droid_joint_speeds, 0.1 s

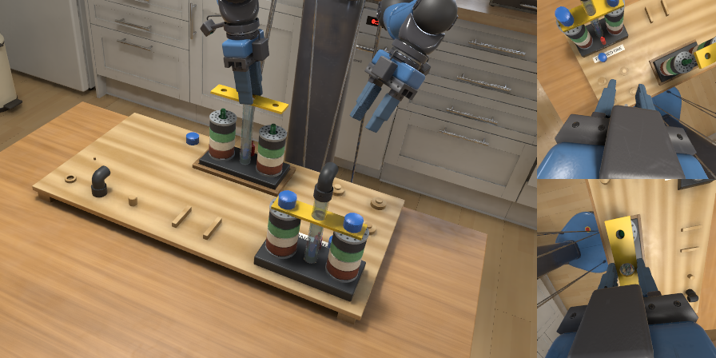R joints -26 6 109 11 -109 -59, 420 -1 229, 0 21 -98, 100 0 0, 37. L joints 20 -10 126 24 -97 -48, 430 246 251, 41 -28 -87, -57 -82 0, 37. Torso joints 790. Base. Camera 1306 383 741, -75 -27 -60, -40 91 8

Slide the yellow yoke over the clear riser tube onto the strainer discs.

[0.00, 0.00, 0.00, 0.00, 0.00, 0.00, 0.67, 0.00, 0.00, 0.00, 0.00, 0.00, 0.00, 0.60, 0.000, 0.000, 0.000, 0.00]
